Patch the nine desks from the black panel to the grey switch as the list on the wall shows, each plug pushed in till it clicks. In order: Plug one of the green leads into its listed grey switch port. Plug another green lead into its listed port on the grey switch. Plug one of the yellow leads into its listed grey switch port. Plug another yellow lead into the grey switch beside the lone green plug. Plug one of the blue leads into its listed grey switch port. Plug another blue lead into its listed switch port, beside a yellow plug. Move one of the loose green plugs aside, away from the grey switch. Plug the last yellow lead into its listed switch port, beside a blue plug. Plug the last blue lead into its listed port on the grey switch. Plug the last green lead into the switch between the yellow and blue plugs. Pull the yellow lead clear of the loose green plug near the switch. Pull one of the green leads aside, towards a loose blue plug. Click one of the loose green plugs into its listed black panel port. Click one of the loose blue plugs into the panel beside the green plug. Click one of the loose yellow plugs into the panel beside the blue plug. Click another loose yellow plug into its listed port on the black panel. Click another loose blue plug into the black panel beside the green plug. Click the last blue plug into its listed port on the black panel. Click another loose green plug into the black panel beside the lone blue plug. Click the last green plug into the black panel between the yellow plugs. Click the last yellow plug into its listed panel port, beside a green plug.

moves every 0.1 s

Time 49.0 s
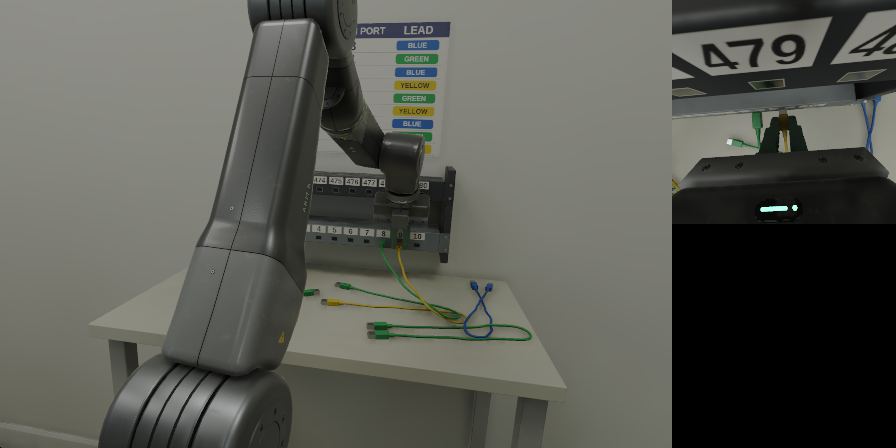C512 R538561473509589545598500481013e492467375

R502501510502500499500
R502501511
R502501513
R503501514
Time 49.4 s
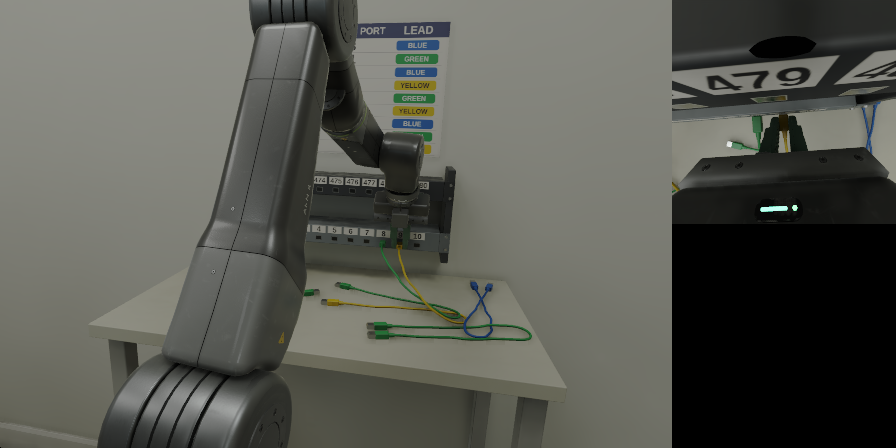C512 R538561474509589545598500481013e492467376

R503501514
R503501514
hold
hold
hold
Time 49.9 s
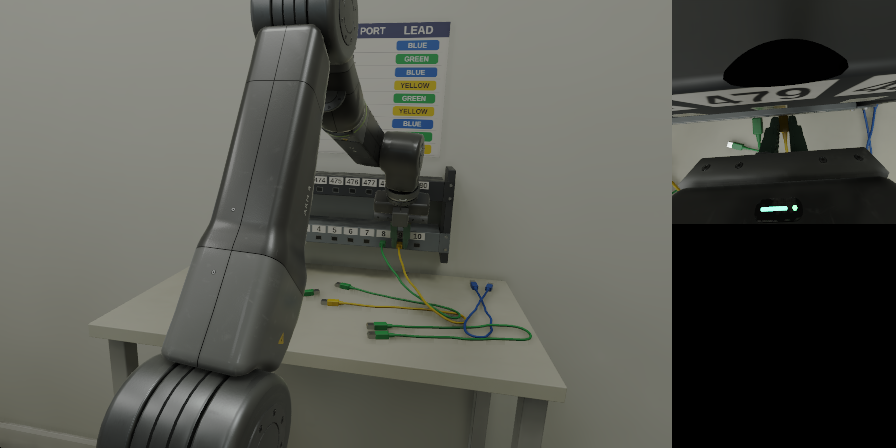C512 R538561474509589544598500480013e492468377

R501501507
R500501502504500499510
R500501501503500499508
R500501501
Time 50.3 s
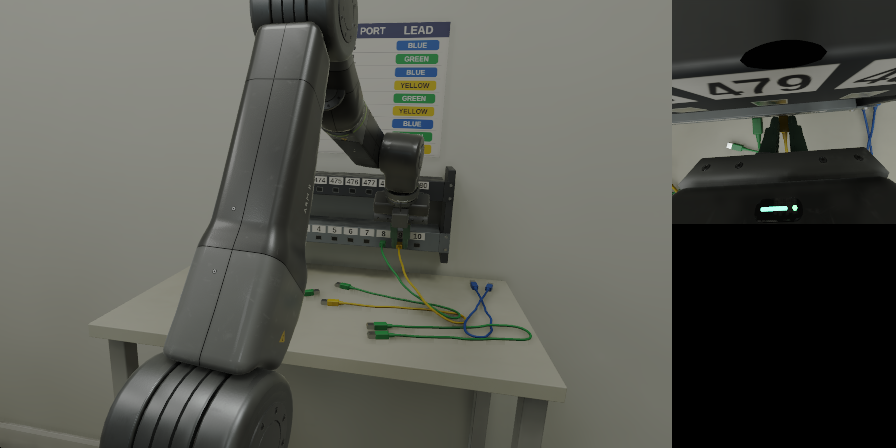C512 R538561475509588546598500481018e492467376

hold
hold
hold
hold
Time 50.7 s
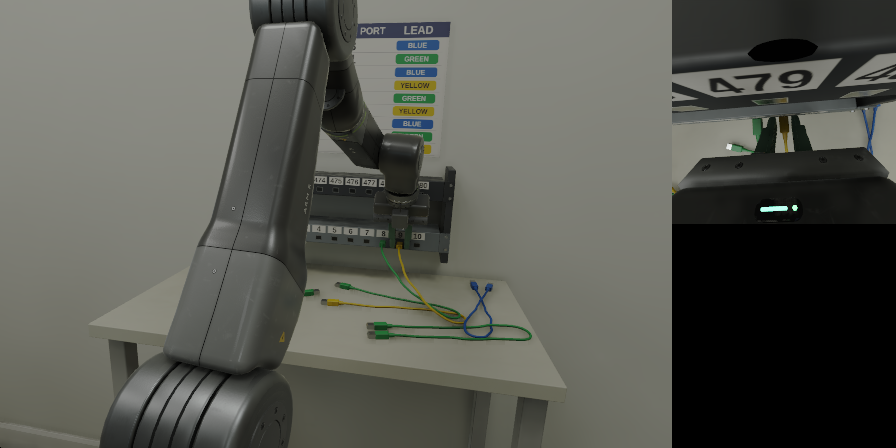C512 R538561475509588547598500481021e492467375

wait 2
R499498498
R499494495
R498487488
R497483480
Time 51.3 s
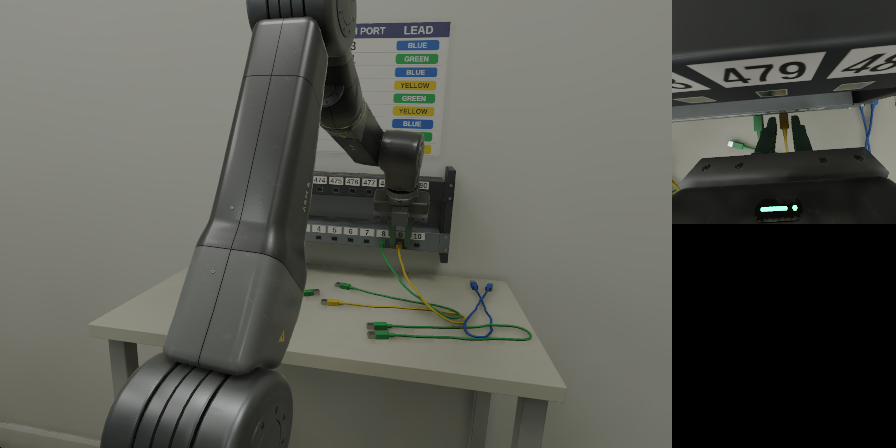C512 R538558473509588547598500481021e491465373

R500482471498500501500
R507485466495499501500
R520492465491499502500
R531501468489499502500
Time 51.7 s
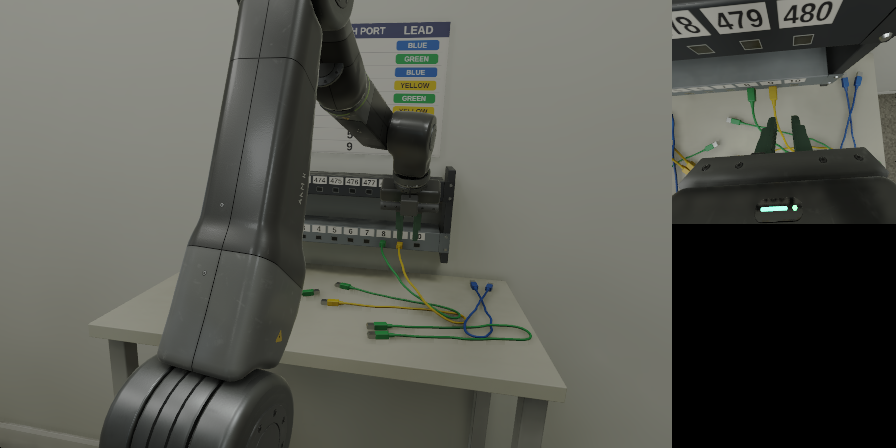C512 R541552459508591540598500482021e491462364

R542509477490498501500
R549515489493498501500
R552520502501499500500
R551523512508499499500
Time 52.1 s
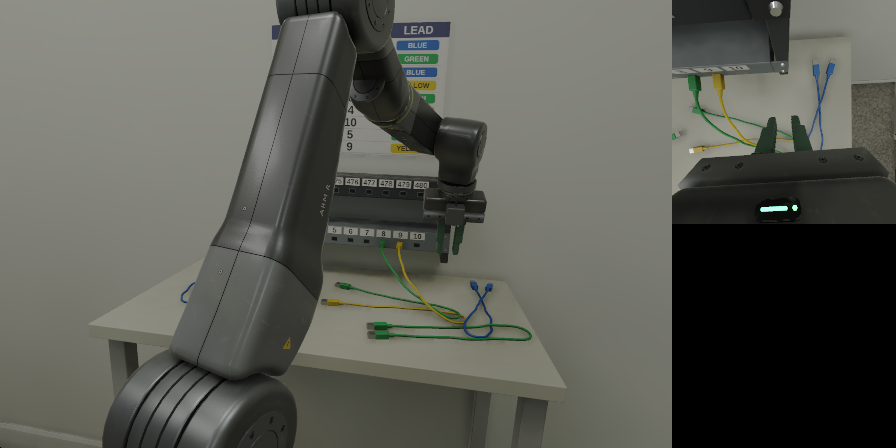C512 R562559454505594533599500484021e502467370

R545523520513499497500
R538522526515499497500
R528518528513499498500
R519515526510500498500
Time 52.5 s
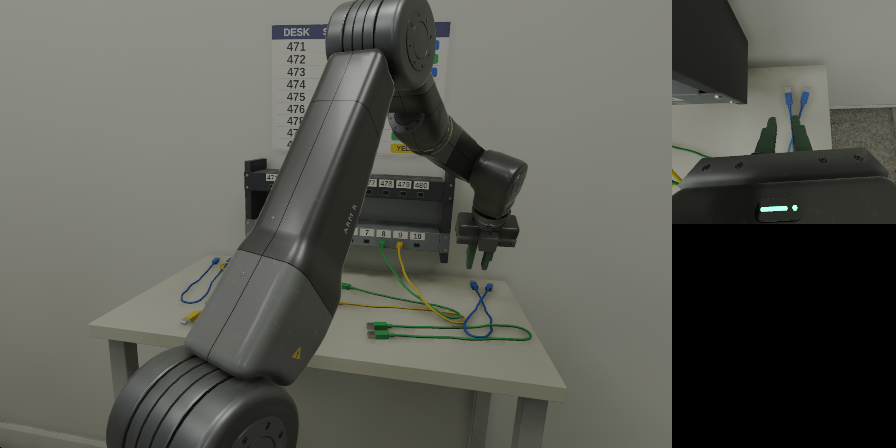C512 R579569464507586550599500486021e514475378

R509510519
R503505511
R500501506501500500500
hold
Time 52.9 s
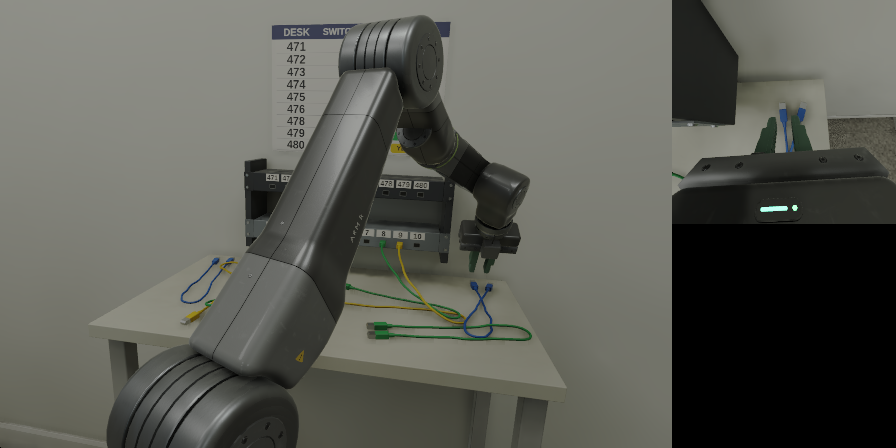C512 R582572470508584554599500486021e517479382

hold
hold
hold
R499503502501499500500
R499508504503498499500
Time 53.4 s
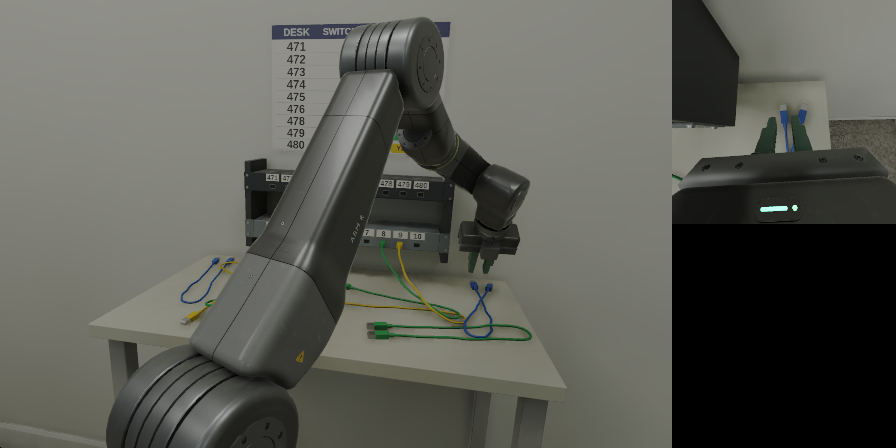C512 R582573471507583555599500487021e517479382

R499514506504498499500
R499517507504498500500
R500517506503499500500
R500514503
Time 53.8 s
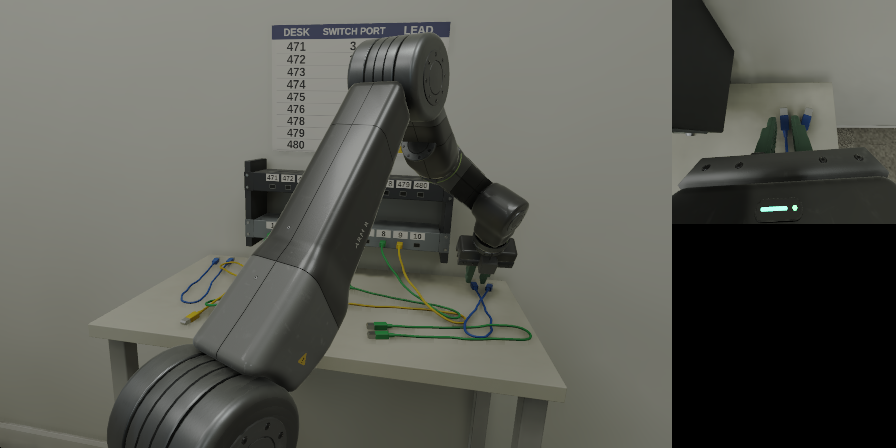C512 R582580474507580559599500489021e520483385

R499511500
R499506499
R499502499
hold
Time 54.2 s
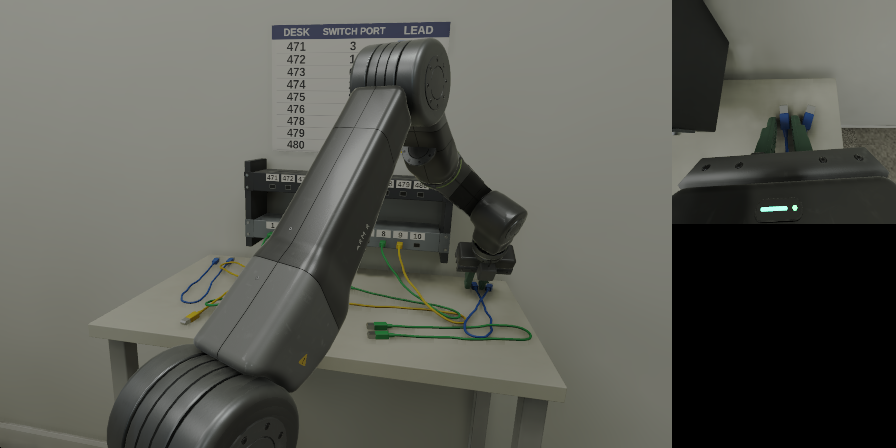C512 R582583474507580560599500489021e520484386

R500499500501500500480
hold
hold
R499499499
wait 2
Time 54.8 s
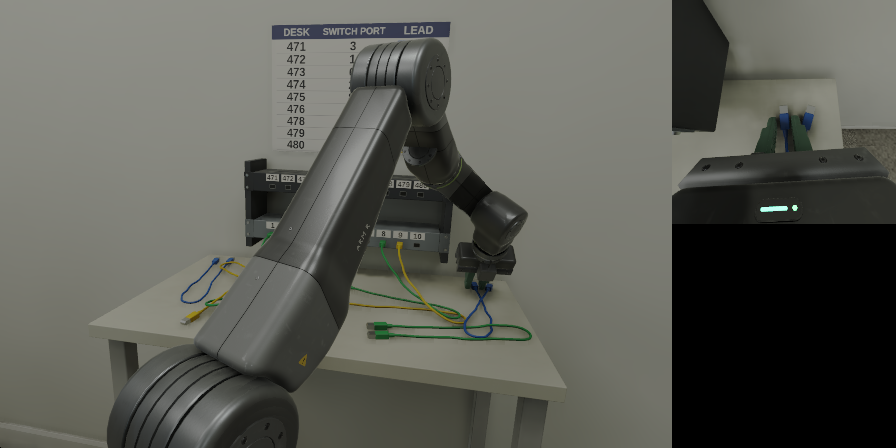C512 R582583474507580560599500489020e521484386

hold
hold
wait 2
R499495499
R499489498
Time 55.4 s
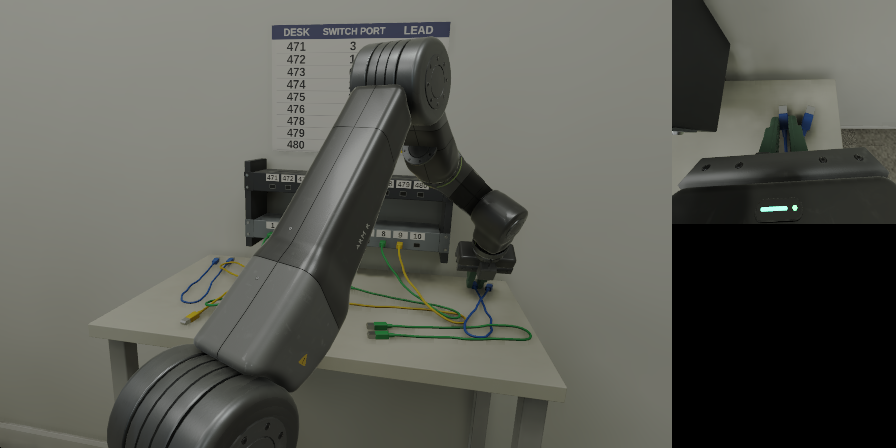C512 R582582473507580560599500489012e520484385

R496479495
R492471490499500500500
R487465481
R481462474499501500500
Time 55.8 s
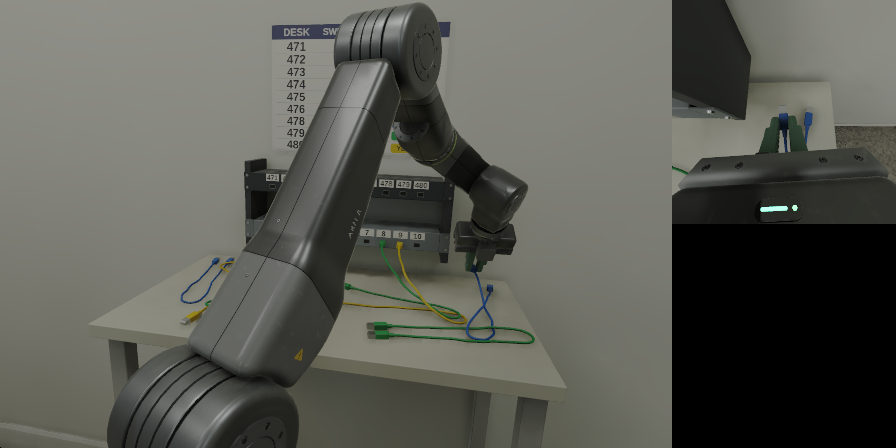C512 R578569467507580559599500489012e515476379

R475462470499502500500
R470467469
R463476474498502500500
R456485482497502500500
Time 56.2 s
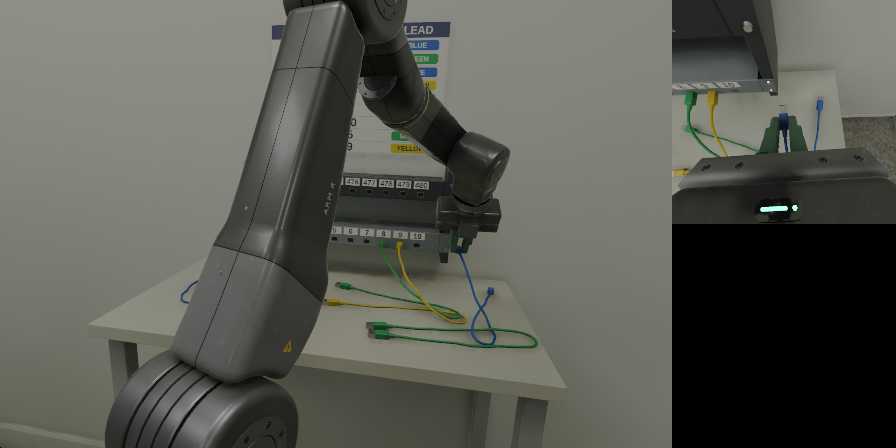C512 R563556456509581558599499485012e502464365

R453493493498502501500
R455499502498503501500
R466504512498503500500
R478506519
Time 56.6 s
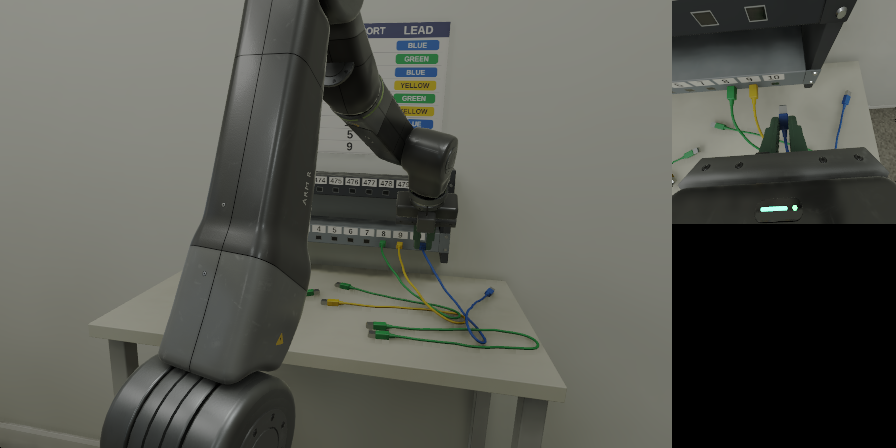C512 R546556458511583555598499481012e492461361

R491509521499500501500
R499509519
R502507514
R501503508
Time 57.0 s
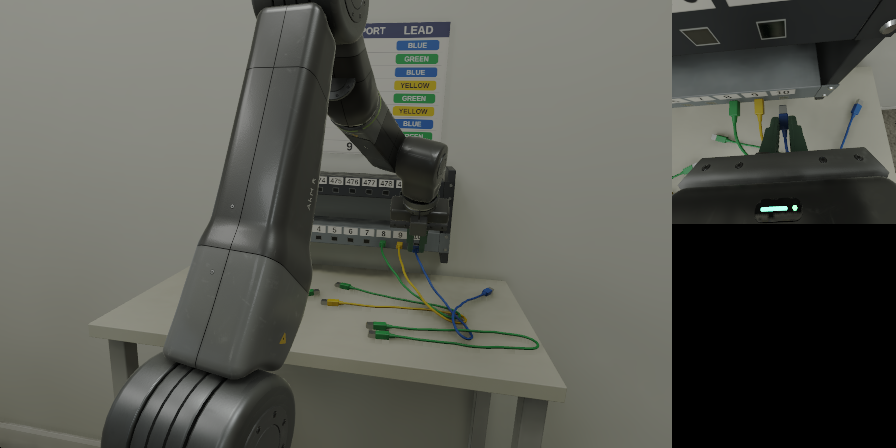C512 R546560466510584554598500482012e494464368

R500501503
hold
hold
hold
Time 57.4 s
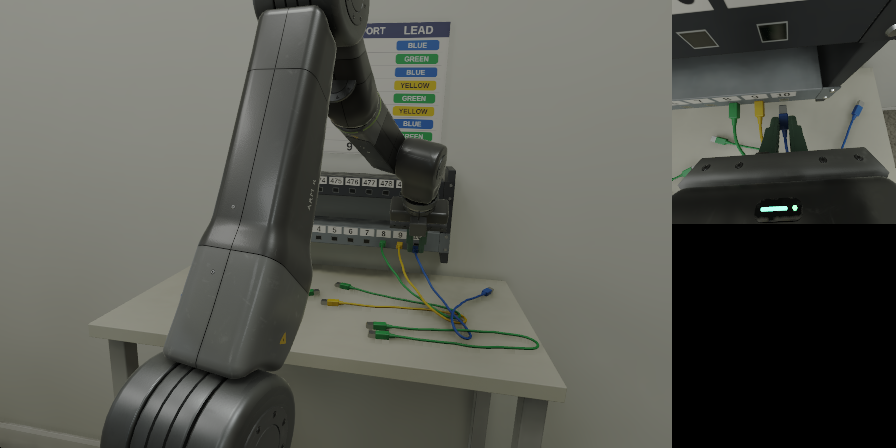C512 R546560467510583554598500482012e494464369

R502498501500501500500
R503498503
R502499504
R500499504
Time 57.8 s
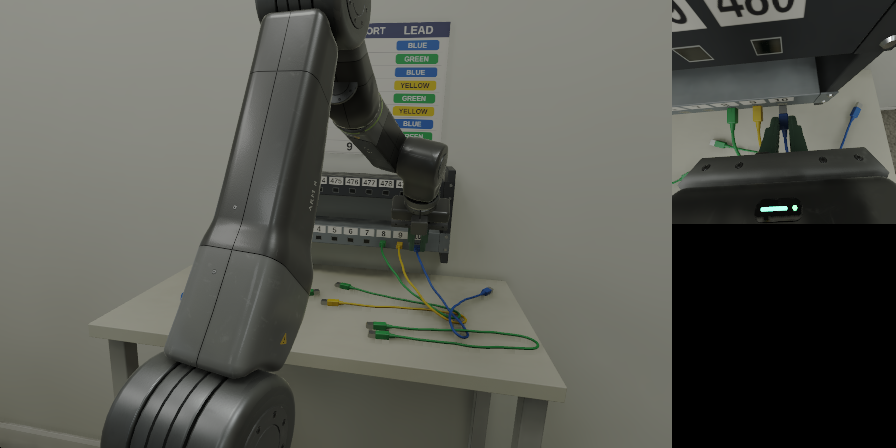C512 R547560468510584554598500481012e494465370

R500499504
R501499505
R501499505
R501499505
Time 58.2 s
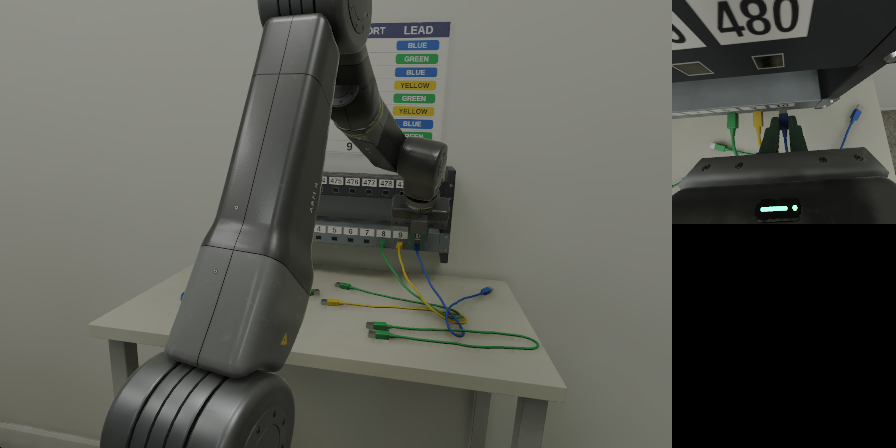C512 R547560470510584554598500481012e495466372

R501499506
R501499507
R501499508
R501499510
